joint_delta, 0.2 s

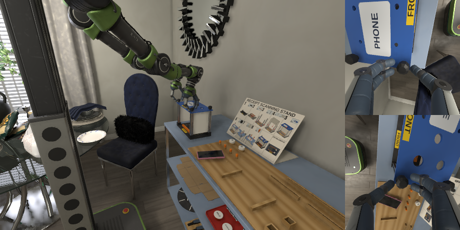R joints -21 45 41 7 -113 15, 651 3 236, 21 3 -98, 97 12 21, 33, tips 0 -26 146, 12 25 147, -12 24 146. L joints 2 45 40 -7 -112 -15, 693 249 235, 20 -4 -98, -96 21 -20, 33, tips 0 25 145, 12 -24 146, -12 -24 147. Torso joints 831. Base. Camera 21 -887 582, 45 83 -34, 88 -48 -2

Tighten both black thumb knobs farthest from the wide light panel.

R483504490302512087499t500500500i500500500m500499500 L515499502696509915499t500500500i500500500m500500500 B500500500
